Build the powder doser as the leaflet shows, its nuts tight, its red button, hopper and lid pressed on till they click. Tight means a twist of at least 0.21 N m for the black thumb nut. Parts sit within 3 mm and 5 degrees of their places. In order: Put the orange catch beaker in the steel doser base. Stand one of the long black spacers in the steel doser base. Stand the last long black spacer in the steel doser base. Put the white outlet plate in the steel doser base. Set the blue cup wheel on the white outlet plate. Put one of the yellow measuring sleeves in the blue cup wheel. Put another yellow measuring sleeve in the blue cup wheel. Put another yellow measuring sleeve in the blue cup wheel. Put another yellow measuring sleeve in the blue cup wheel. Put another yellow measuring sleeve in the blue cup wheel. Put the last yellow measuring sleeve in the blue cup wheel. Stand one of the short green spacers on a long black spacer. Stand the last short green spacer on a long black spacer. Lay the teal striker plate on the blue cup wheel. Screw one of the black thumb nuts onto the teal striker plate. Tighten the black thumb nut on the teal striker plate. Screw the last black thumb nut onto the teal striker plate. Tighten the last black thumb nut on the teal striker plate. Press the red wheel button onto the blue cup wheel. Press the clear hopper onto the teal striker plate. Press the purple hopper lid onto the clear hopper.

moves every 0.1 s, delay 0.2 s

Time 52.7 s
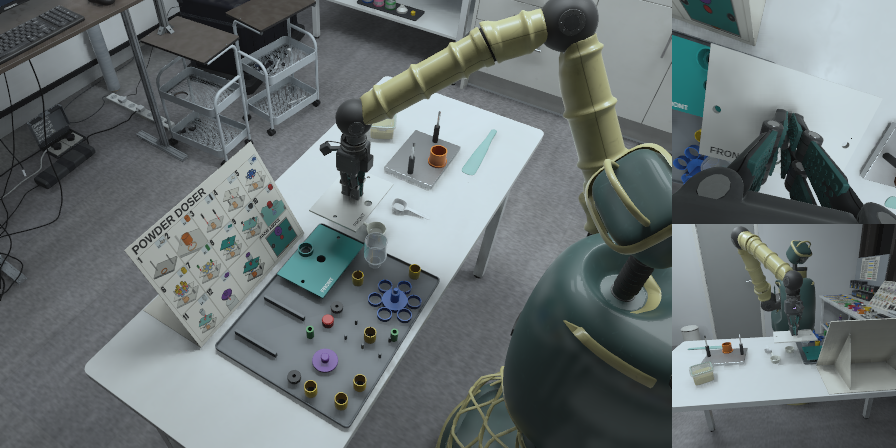C548 R513757513500600500553501585005e623645516

R527488544e532504518
R527490545e531505517
R528491546e530506516
R528493545e529508516
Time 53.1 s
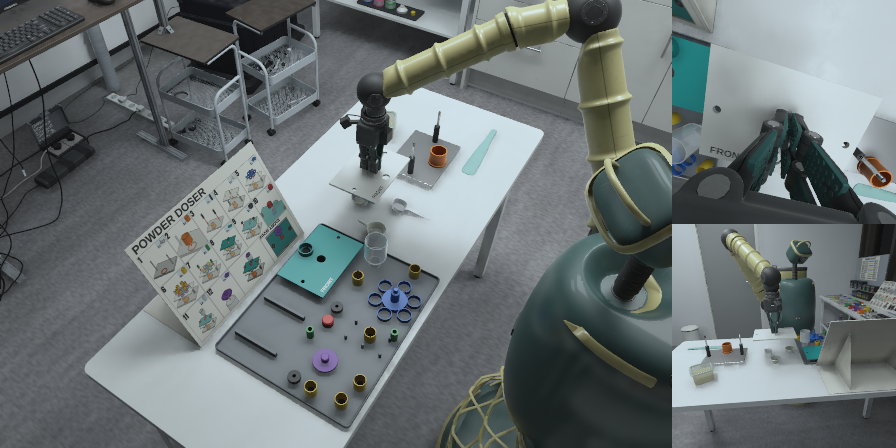C548 R526753533500600499553501585005e638647525

R528496545e528509516
R527497545e526509515
R525498542e522509513
R519499532e516507510
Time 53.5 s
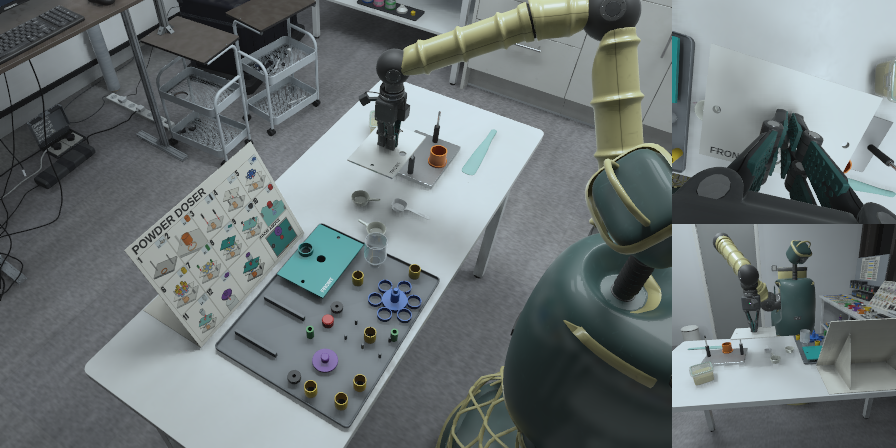C548 R539751553500600499553501585005e651651532

R512499521e510505506
R506499510
hold
R500498500
